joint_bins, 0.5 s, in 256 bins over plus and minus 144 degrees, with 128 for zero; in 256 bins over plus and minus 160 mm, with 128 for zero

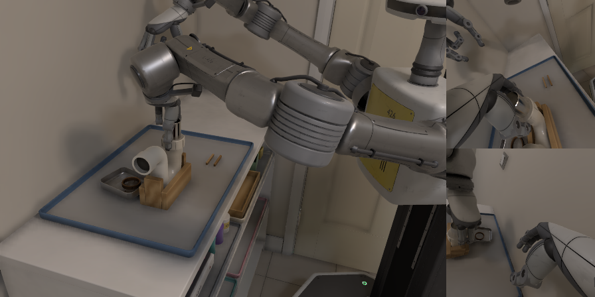R joints 99 63 -64 77 -87 78 -162, 689 -186 280, 0 0 -100, 94 35 0, 53, tips 13 16 134, 26 86 136, 6 86 136, -11 43 72. L joints 100 45 -76 84 128 -63 -37, 662 4 140, 0 0 -100, 7 100 0, 49, tips 13 -18 134, 25 -84 135, 6 -81 135, -11 -47 60. Torso joints 574. Camera 604 825 539, -8 -88 -46, -100 7 4

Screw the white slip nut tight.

128 128 128 128 128 128 128 132 128 128 128 128 128 128 128 128 128 128 128 128 126 125 132 122 130 119 116 74 127 128 128 128 128 128 129 126 129 128 128 128 128
